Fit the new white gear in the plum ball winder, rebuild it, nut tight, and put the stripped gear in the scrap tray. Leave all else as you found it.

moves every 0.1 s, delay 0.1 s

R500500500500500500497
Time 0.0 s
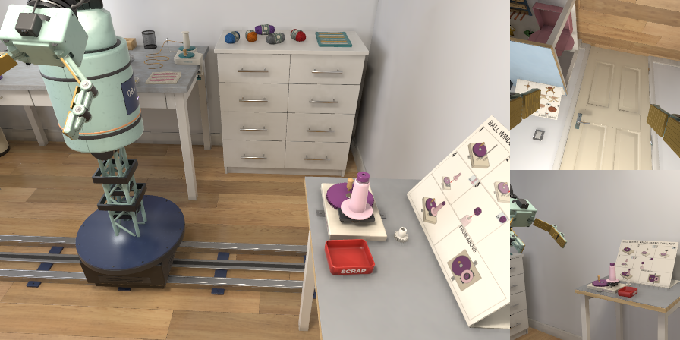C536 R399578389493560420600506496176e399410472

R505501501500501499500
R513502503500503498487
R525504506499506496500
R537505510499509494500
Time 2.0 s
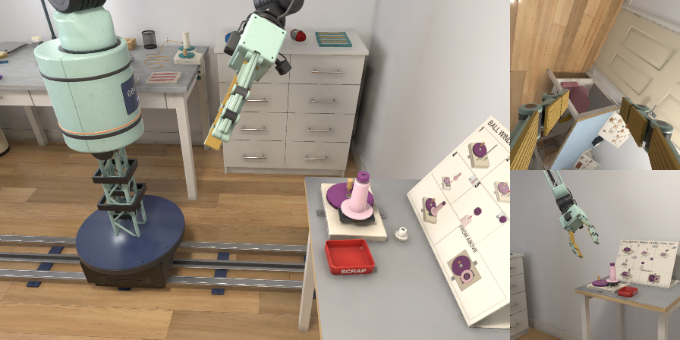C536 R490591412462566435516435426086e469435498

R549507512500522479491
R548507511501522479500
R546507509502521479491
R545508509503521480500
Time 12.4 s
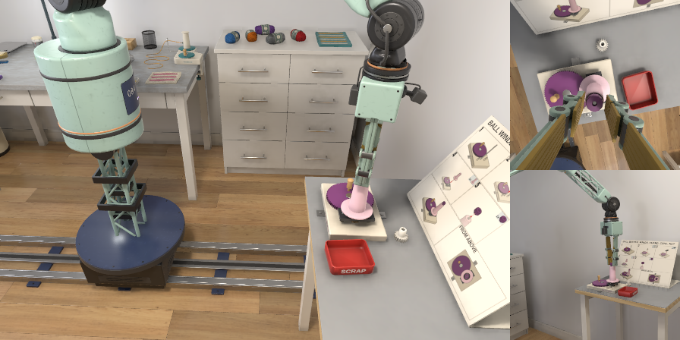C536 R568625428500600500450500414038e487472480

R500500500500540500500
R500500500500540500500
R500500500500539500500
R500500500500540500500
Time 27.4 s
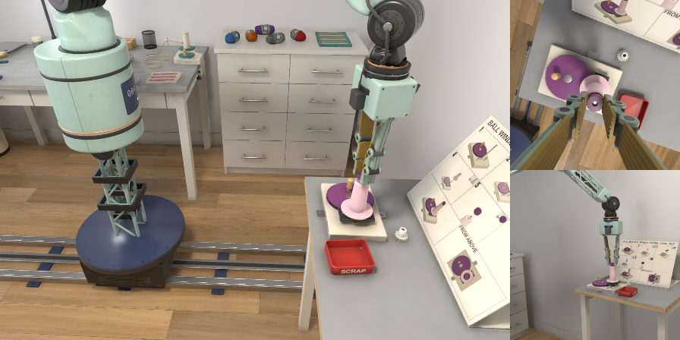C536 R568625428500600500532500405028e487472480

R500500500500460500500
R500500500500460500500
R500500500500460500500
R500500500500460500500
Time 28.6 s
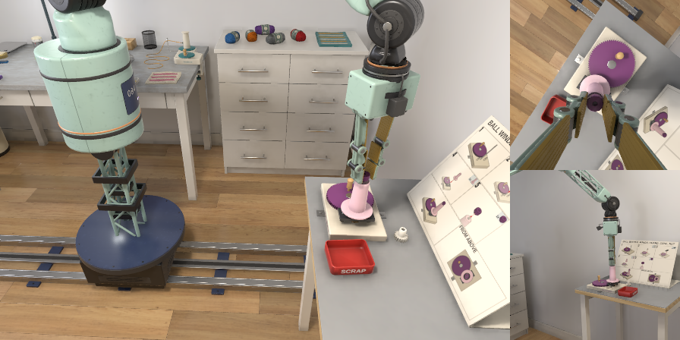C536 R568625428500600500583500555028e487472480

R500500500500490500500
hold
R501501500500502500500
R500500500500514500500
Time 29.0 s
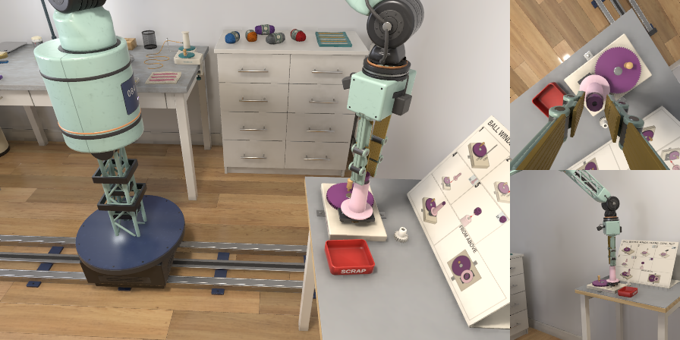C536 R568625428500600500573500568038e487472480

R500500500500530500500
R500500500500539500500
R500500500500540500500
R500500500500540500500
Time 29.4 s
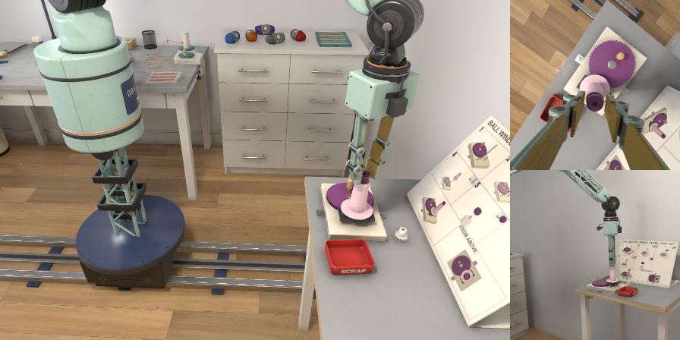C536 R569625428500600500596500529038e487472480

R500500500500540500500
R500500500500540500500
R500500500500540500500
R500500500500540500500
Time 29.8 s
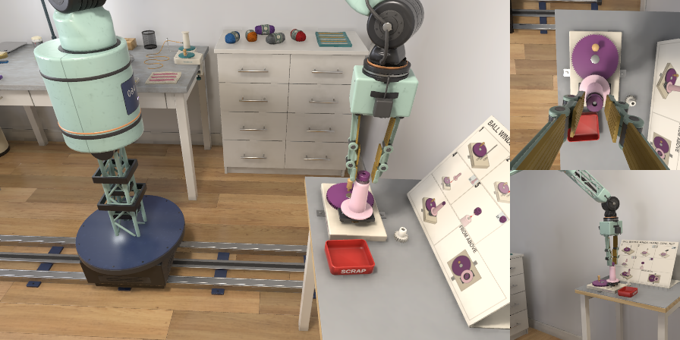C536 R568625428500600500595500469038e487472480

R500500500500540500500
R500500500500540500500
R500500500500540500500
R500500500501540500500
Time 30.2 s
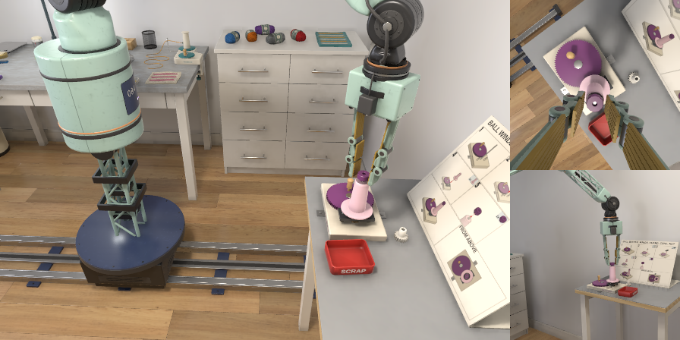C536 R568625428500600500560500420038e487472480

R500500500501540500500
R500500500500540500500
R500500500500539500500
R500500500500540500500
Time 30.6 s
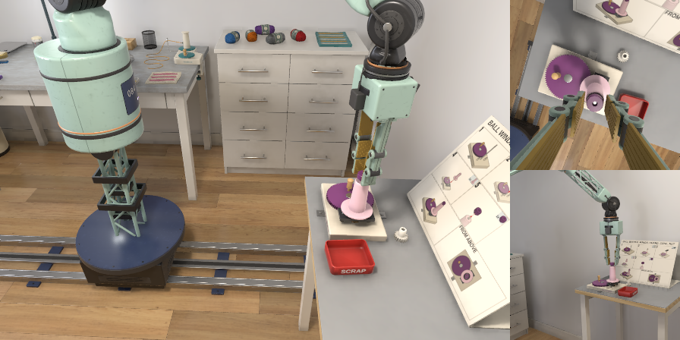C536 R568625428500600500504500400038e487472480

R500500499500540500500
R500500500500540500500
R500500500500540500500
R500500500500540500500
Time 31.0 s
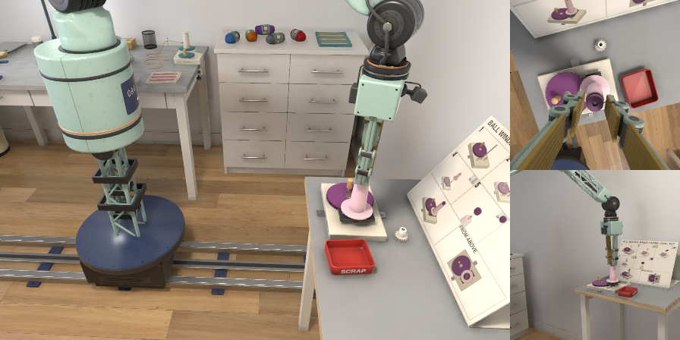C536 R568625428500600500446500416038e487472480

R500500500500540500500
R500500500500539500500
R500500500500540500500
R500500500500540500500
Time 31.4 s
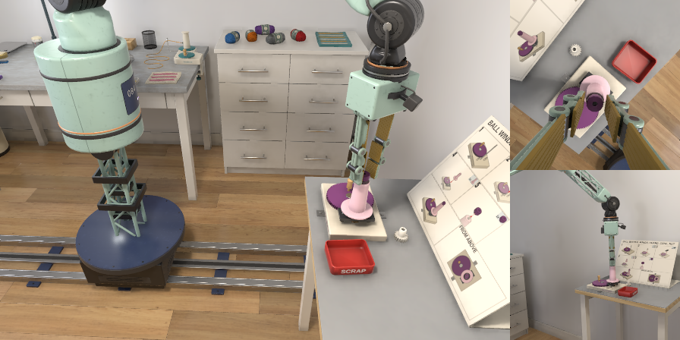C536 R568625428500600500408500462038e487472480

R500500500500540500500
R500500500500540500500
R500500500500539500500
R500500500500539500500
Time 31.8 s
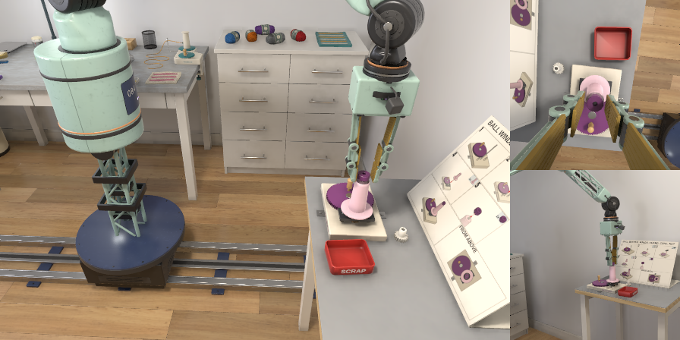C536 R568625428500600500401500515038e487472480

R500500500500540500500
R500500500500540500500
R500500500500540499500
R500500500500540499500
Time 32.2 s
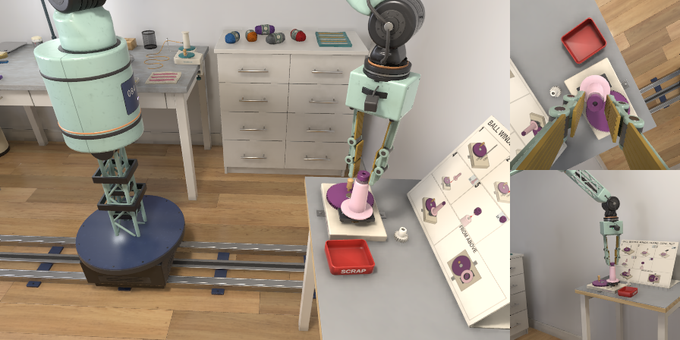C536 R568625428500600500432500574038e487472480

R500500500500540500500
R500500500500540500500
R500500500500540500500
R500499500500540500500
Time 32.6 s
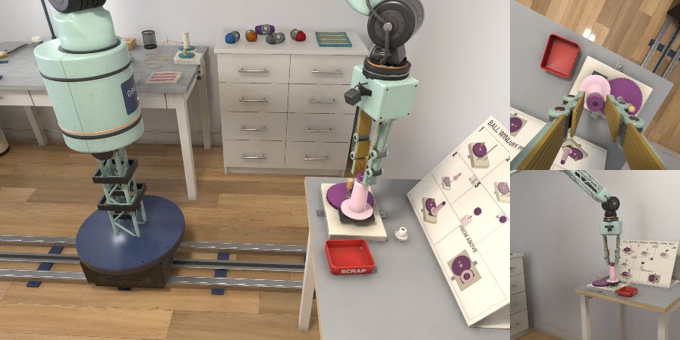C536 R568625428500600500487500599038e487472480

R501500500500537500500
R500500500500523500500
R500500500
hold
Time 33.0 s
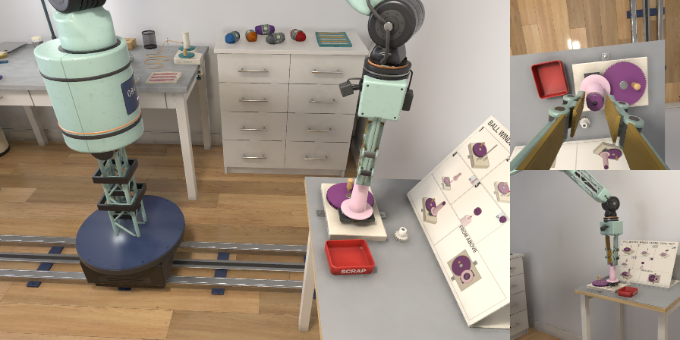C536 R568625428500600500530500595038e487472480

hold
R500500500500500500462
hold
hold
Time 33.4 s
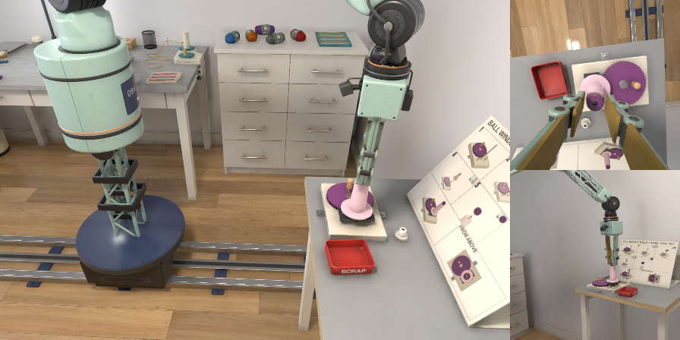C536 R569625428500600500530500595038e487472480

hold
hold
hold
R500500500500491500500
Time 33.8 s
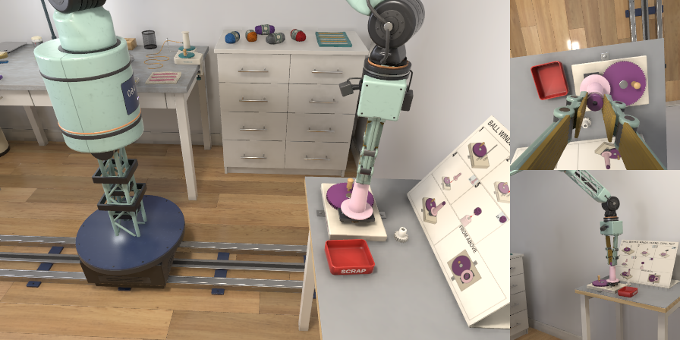C536 R569625428500600500530500595028e487472480

R500500500500475500500
R500500500500463500500
R500500500500460500500
R500500500500460500500
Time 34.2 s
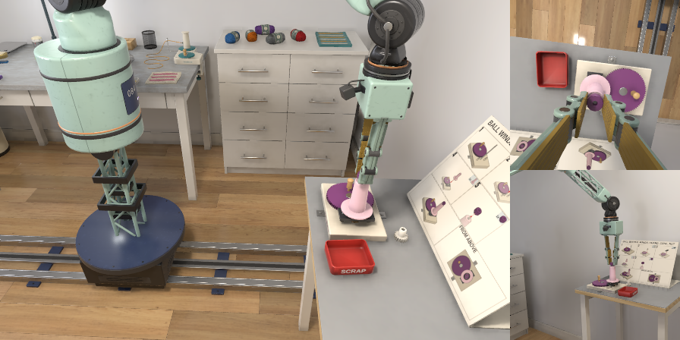C536 R569625428500600500490500599028e487472480

R500500500500460500500
R500500500500460500500
R500500500500460500500
R500500500500460500500
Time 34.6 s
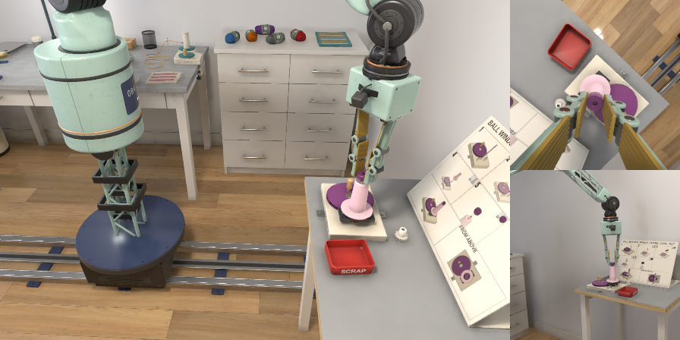C536 R568625428500600500435500576028e487471480

R500500500500460500500
R500500499500460501500
R500500499500460501500
R500500500500460500500
